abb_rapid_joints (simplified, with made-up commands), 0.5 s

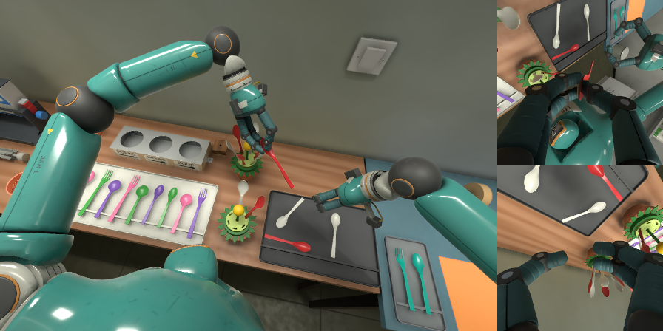R joints 87 98 -61 125 110 -70 -82, 403 -256 1064, 22 30 -93, -66 74 9, 30, tips 0 -24 130, 12 23 131, -12 23 131. L joints 109 38 -66 70 -45 86 -50, 445 -68 1163, -36 -54 -76, -23 -74 63, 0, tips 0 5 144, 12 -4 145, -12 -4 146. Torso joints 471. Base. Camera 105 -93 1588, 54 10 -84, 25 -97 5
T_ROB_R: MoveAbsJ [86.9,97.6,-60.7,124.7,110.2,-69.7,-81.8], v10, fine, tool0;
T_ROB_R: g_MoveTo 30.4;
T_ROB_R: Set_thumb [0.0,-24.3,129.9];
T_ROB_R: Set_index [11.5,22.9,130.9];
T_ROB_R: Set_middle [-11.5,23.4,130.8];
T_ROB_L: MoveAbsJ [109.5,38.1,-66.1,70.2,-44.9,85.8,-49.9], v10, fine, tool0;
T_ROB_L: g_MoveTo 0.0;
T_ROB_L: Set_thumb [0.0,5.4,144.0];
T_ROB_L: Set_index [11.5,-4.3,145.4];
T_ROB_L: Set_middle [-11.5,-4.4,145.7];
Set_torso [470.9];
Set_base [0.0,0.0,0.0];

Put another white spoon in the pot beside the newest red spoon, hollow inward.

T_ROB_R: MoveAbsJ [81.8,97.4,-65.5,124.9,102.0,-70.3,-68.1], v150, fine, tool0;
T_ROB_R: g_MoveTo 30.5;
T_ROB_R: Set_thumb [0.0,-24.5,129.9];
T_ROB_R: Set_index [11.5,23.0,130.8];
T_ROB_R: Set_middle [-11.5,23.5,130.7];
T_ROB_L: MoveAbsJ [114.8,49.0,-67.4,78.6,-47.2,94.1,-50.5], v200, fine, tool0;
T_ROB_L: Set_thumb [0.0,-22.6,124.7];
T_ROB_L: Set_index [11.5,18.6,132.5];
T_ROB_L: Set_middle [-11.5,19.6,131.5];
